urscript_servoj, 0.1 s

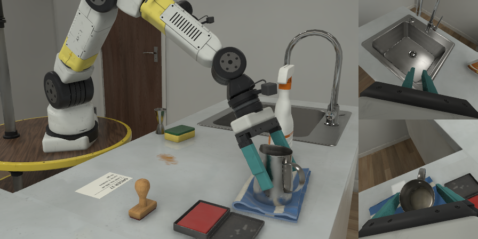R joints 60 31 18 92 132 -25 45, 533 -693 67, 30 -44 -84, -83 -56 0, 110. L joints 8 16 34 109 142 -31 31, 640 -17 211, 54 -18 -82, -31 -95 0, 24. Camera 152 -1317 378, 24 94 -26, 97 -25 0
servoj([1.0487, 0.5399, 0.3202, 1.6074, 2.3019, -0.4414, 0.7845]) # right
rq_move(1) # right
servoj([0.1313, 0.2778, 0.5958, 1.8947, 2.4751, -0.5449, 0.5341]) # left
rq_move(200) # left

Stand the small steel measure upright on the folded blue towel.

servoj([1.0571, 0.5256, 0.3326, 1.6106, 2.3137, -0.4529, 0.7727]) # right
